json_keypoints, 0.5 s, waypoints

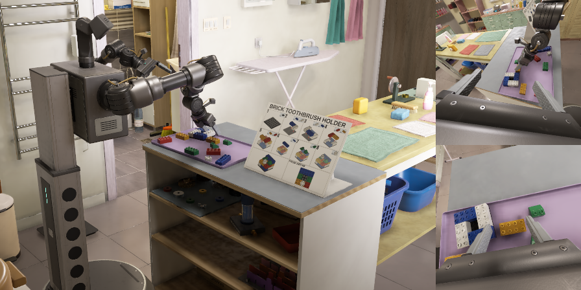R 620 -86 62, 59 11 -80, 18 -98 0, 73. L 506 166 292, 49 -75 -44, -85 -32 -42, 110. Base. Camera -842 -2090 870, 56 75 -33, 80 -60 0
{"right": {"points": [548.6, -98.7, 158.3, 611.3, -40.2, 62.4, 627.8, -131.6, 62.4]}, "left": {"points": [446.5, 255.9, 344.6, 450.3, 145.4, 264.6, 561.1, 186.4, 318.9]}, "base": [0.0, 0.0, 0.000]}

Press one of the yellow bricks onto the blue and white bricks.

{"right": {"points": [548.5, -102.9, 150.0, 611.7, -45.0, 54.1, 627.8, -136.5, 54.4]}, "left": {"points": [446.8, 256.8, 343.9, 450.6, 146.3, 263.9, 561.4, 187.3, 318.1]}, "base": [-0.1, 0.0, 0.000]}
